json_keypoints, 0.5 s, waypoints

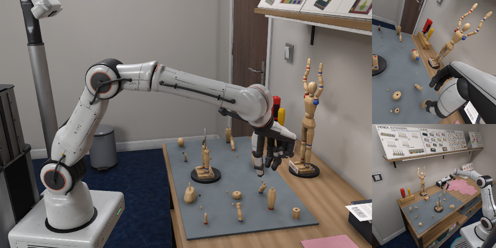R 705 121 156, -1 1 -100, 55 83 0, 43, tips 21 33 177, 34 97 178, 9 98 178, -14 57 94, -30 55 85. Camera 626 -925 697, -16 92 -35, 99 16 -3
{"arm": {"points": [706.1, 120.6, 276.2, 687.4, 95.3, 156.2, 722.0, 147.4, 156.1], "thumb": [21.3, 33.5, 176.6], "index": [33.8, 97.2, 177.9], "middle": [8.8, 97.6, 177.8], "ring": [-14.2, 57.4, 93.8], "little": [-30.1, 55.2, 84.7]}}

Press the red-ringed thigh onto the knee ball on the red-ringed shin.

{"arm": {"points": [726.5, 102.6, 242.4, 709.1, 79.4, 122.3, 744.2, 127.2, 122.6], "thumb": [21.3, 35.3, 177.3], "index": [33.8, 97.5, 178.5], "middle": [8.8, 96.8, 177.7], "ring": [-14.2, 57.1, 94.4], "little": [-30.2, 55.2, 83.6]}}
